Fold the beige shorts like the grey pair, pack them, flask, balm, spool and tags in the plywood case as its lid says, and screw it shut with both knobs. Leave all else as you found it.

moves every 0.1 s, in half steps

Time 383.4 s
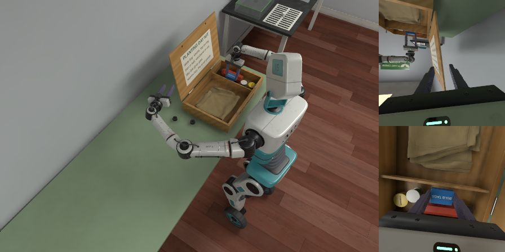C554 R580887639495600492416500555069e648817607 L470828562534515593407522530048e496820442

R500534500
R500534500
R500532500
R500530500
R500530500
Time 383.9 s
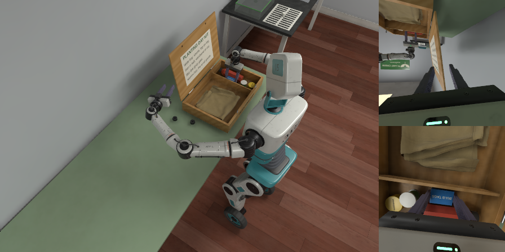C554 R580897639495600492416500555069e648821606 L470828562534515593407522530048e496819442

R498524501
R500516500
R502508499
hold
R500500500
hold
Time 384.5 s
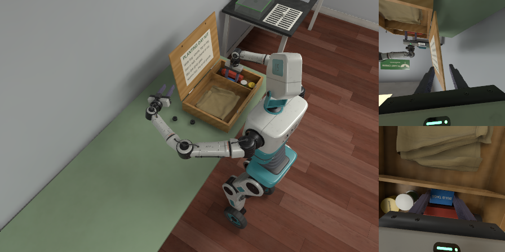C554 R580900639495600492416500555069e647823606 L470828562534515593407522530048e496819442

R500500500498498501511
hold
R500500500500500500500
hold
hold
hold
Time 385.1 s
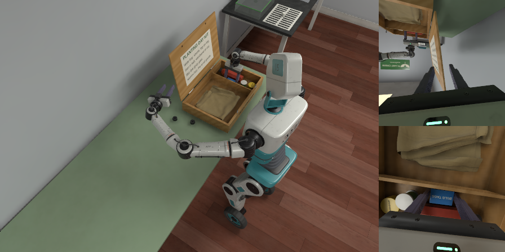C554 R580901639495599491416500554080e647823606 L470828562534515593407522530048e496820442

R501484502
R501468502
R500452500
R500442500
R503436501
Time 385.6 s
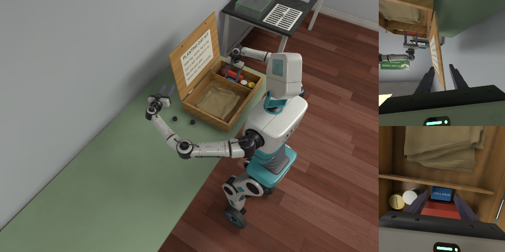C554 R580891639494599492416500554080e648819607 L470828562534515593407522530048e496820442

R502438499
R502448499500502500500
R501462502
R501480502
hold
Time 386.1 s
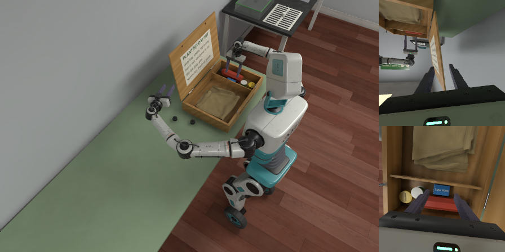C554 R580878639494599492416500555080e649814607 L470828562534515593407522530048e496820442

hold
R504494500 L502500506
R511484500502500499500 L504502514500502500500
R518474501 L506504519500504500500
R523470503501498497500 L510504524503506501500
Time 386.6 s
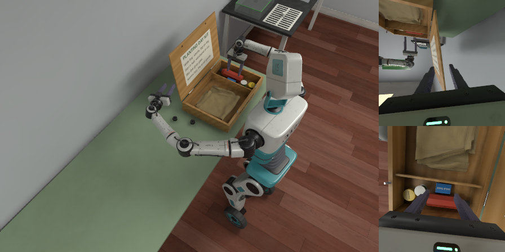C554 R583874640495600493416499555080e651813607 L471829566536515592408522532048e496820445

R530466504 L510504528503506501500
R535464505501498497497e528480499 L510506528502504499500
R540464507502500499500e530476500 L511504530502504499500
R545466509502500499500e535484500 L511504530500506500500
R550468511501500497500 L511502530501506502500
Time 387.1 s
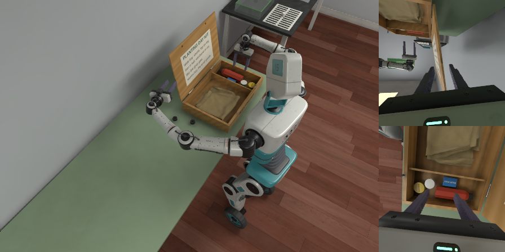C554 R594864642496600494416500554078e659808607 L474829574541513590410521538048e498820457

R554470514503500497500 L513502529503504501500
R559470516503500497497 L513506529500504500500
R563466519 L511500530500504500500
R570470520502500499497 L513500529
R573470523504500498500 L514502527500502500500
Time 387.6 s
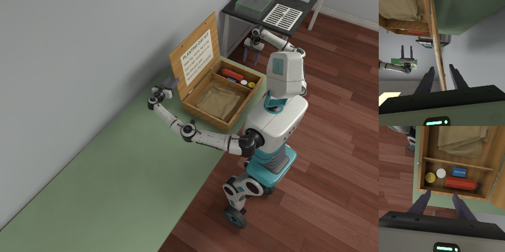C554 R612856647498600497416500554071e671805605 L478831582544513589411521541048e501819468

R577470523503500497497 L512500528
R581472526503500497500 L513500529502502499500
R582476528503500497497 L514500527
R576480526 L514500522
R561482522502500499497 L510500518
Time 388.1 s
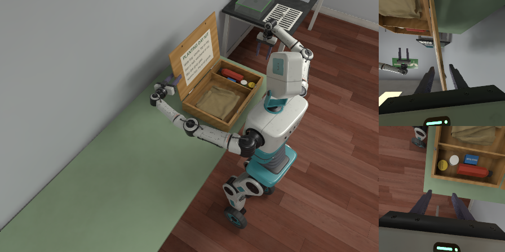C554 R634849654499600499416500554062e682804602 L482831589545512588412521542048e505819477

R546488515 L506502513500502500500
R525494509501500497497 L503500507
hold
R497500499502500499497
hold
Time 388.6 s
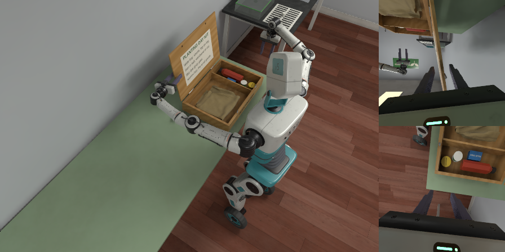C554 R638847655500600501416500554056e684804601 L482831590546512588412521543048e507818481

R500500500500500500497
hold
R500500500500500500497
hold
R500500500500500500497
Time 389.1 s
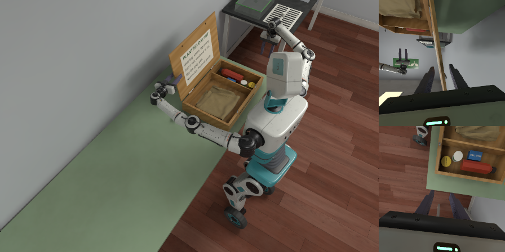C554 R638847655500600500416500554047e684804601 L482831590546512588412521543048e507818481

hold
R500500500500500500497
hold
R500500500500500500497 L500500500500500500470
hold
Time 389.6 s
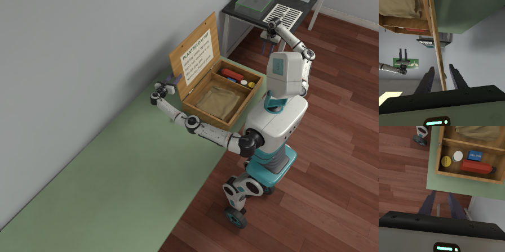C554 R638847655500600500416500554041e684804601 L482831590546512588412521543048e507818481

hold
hold
hold
hold
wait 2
L506498498502500504500
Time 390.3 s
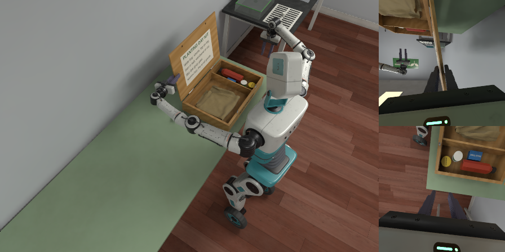C554 R638847655500600500416500554041e684804601 L482831590546512588412521543018e507818481

L514496492503500507500
L522496484507502512500
L529494481511504515500
L534496477512504517500
L537496475512504519500
